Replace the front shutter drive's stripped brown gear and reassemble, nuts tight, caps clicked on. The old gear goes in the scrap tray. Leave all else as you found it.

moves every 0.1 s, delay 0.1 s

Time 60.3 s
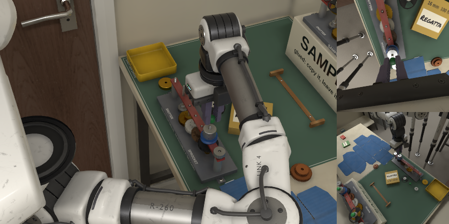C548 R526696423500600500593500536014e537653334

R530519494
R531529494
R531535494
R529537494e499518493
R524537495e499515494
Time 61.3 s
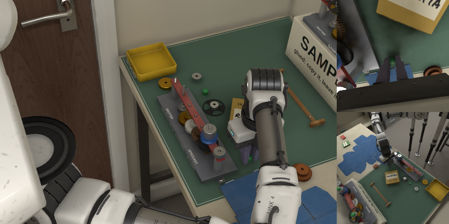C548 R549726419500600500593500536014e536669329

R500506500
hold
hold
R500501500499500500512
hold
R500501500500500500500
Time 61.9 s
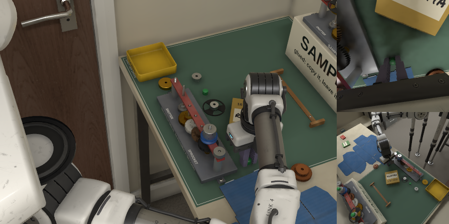C548 R549728419500600500593500536014e536670329

hold
R500501500
hold
R499497500
R499490500
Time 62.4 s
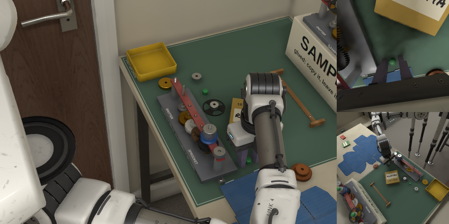C548 R549728419500600500593500536026e536671329

R500478500
R500466500e500480501
R497458500500500500519e499475500
R492455501e499475502
R484458503e499477504
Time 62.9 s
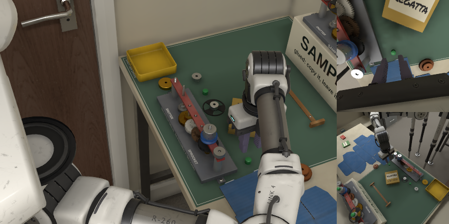C548 R548712419500600500593500536026e536663329

R473463506
R465474507
R462484507
R466498506
R475512505
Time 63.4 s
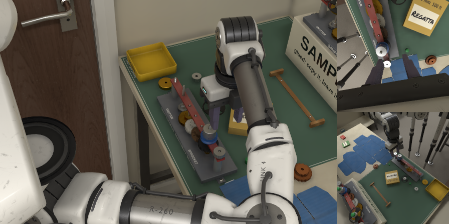C548 R531697422501600500593499536045e536654332

R484520504e502504503
R492521502e501505501
R497517500e501508499
R500513500
R501507500
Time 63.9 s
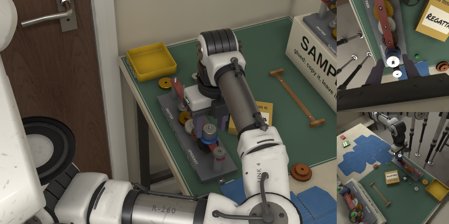C548 R525706423500600500593500536045e537656334

R500503500
hold
R500500500500500500474
hold
hold
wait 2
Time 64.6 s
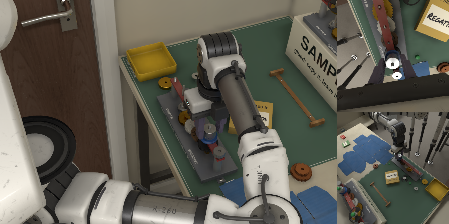C548 R525707423500600500593500536036e537658334

hold
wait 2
R500494500
R500486500
R500476500
R503471501
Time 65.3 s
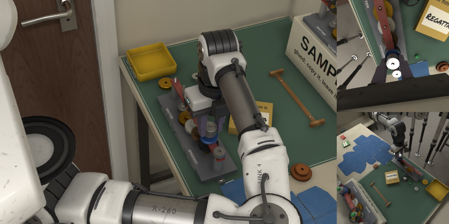C548 R525705423500600500593500536028e537656334

R517479504e499488504
R531494508
R537514509
R535530509
R528538507e504520505
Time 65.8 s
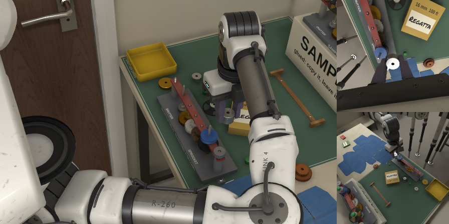C548 R534697425500600500593500536028e538654337

R520540505e503519504
R512538503e502518502
R506534501e501517501
R502528500e500512498
R500522500
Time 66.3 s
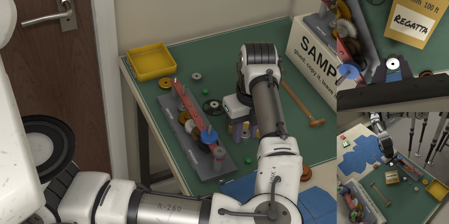C548 R546719428500600500593500536028e539664338

R500516500
R500511500
R500505500
hold
hold
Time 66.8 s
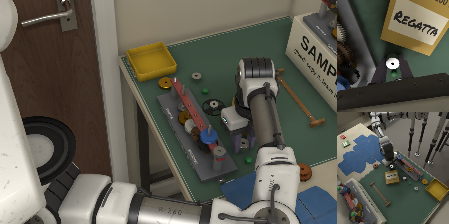C548 R546726428500600500593500536028e539668338

R500502500500500500512
hold
hold
hold
R500495500
R500487500
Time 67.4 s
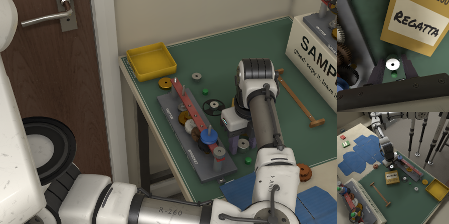C548 R546727428500600500593500536040e539668338

R500477500
R500465500
R496457499500500500514e499478502
R490454498e498475500
R481456496e497476498
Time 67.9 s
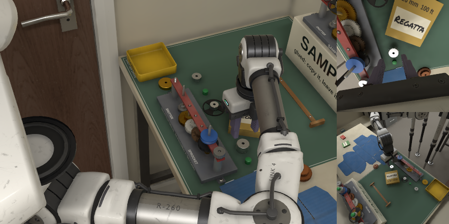C548 R545710428500600500593500536040e539662338

R472461493e496479496
R466475491e496486494
R465496491e497495492
R471513493
R481524495
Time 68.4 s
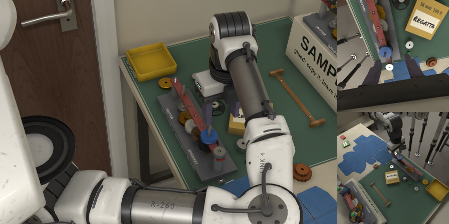C548 R529697424501600500593499536054e537653335

R491527498
R497525499
R499519500
R499514500e500503500
R500508500e500502498
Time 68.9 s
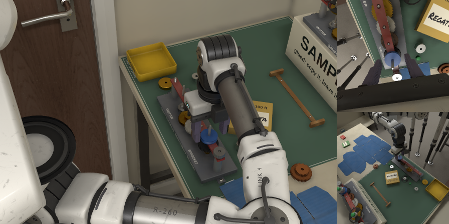C548 R525709423500600500593500536054e538659334

R500503500e500501499
hold
hold
R500500500500500500474
hold
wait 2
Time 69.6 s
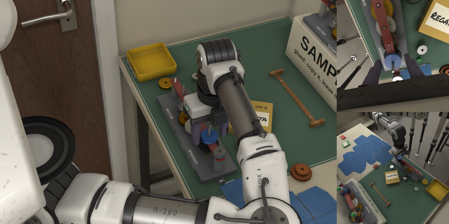C548 R525711423500600500593500536054e538659334

hold
hold
hold
hold
R500493500
R500485500
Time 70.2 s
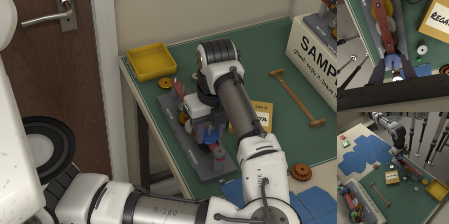C548 R525711423500600500593500536037e538659334

R500475500
R500467501
R501459503e498478505
R504458507e495466507
R510476522e497467520
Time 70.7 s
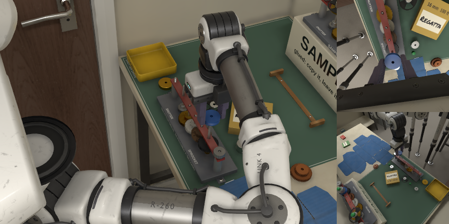C548 R526694424500600500593500536037e537652335

R517499538e504485535
R520514546e508502542
R520521545e508510541
R519525543e506513540
R519527542e504514539
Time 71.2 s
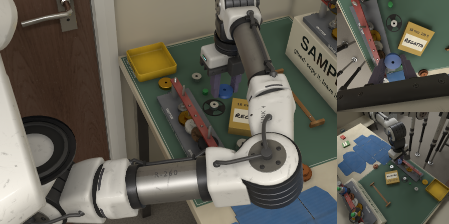C548 R535696445499600499593501536037e539646353

R519529541e502515538
R518531540
R516532537
R515532533
R512530527
